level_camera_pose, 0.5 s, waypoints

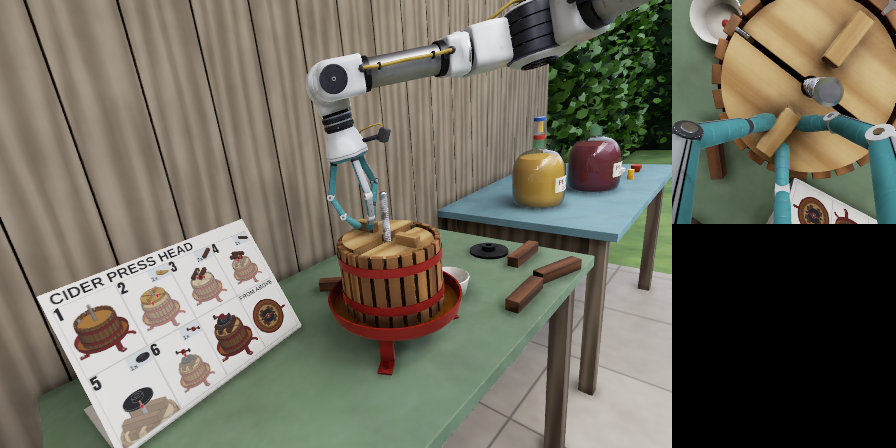R 34 242 742, 16 99 2, -66 12 -74, 23, tips 0 -15 200, 13 12 200, -19 9 198. Base. Camera 493, -4 30 95, 99 14 0
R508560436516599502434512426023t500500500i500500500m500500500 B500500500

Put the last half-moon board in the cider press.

R509564436516599502434512426008t500518494i499488498m498490499
